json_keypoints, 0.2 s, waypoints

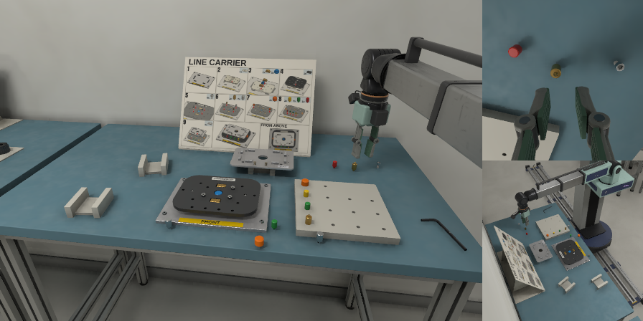R 162 -806 918, 0 0 -100, -94 -33 0, 26. Base. Camera 385 -22 1279, 12 -88 -46, -99 -14 0
{"arm": {"points": [162.0, -806.4, 1038.3, 184.1, -798.9, 918.4, 140.9, -814.0, 918.2]}, "base": [0.0, 0.0, 0.000]}

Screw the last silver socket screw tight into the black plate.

{"arm": {"points": [118.3, -833.5, 1032.2, 136.6, -818.3, 912.1, 99.4, -849.8, 912.4]}, "base": [-0.2, 0.0, 0.000]}
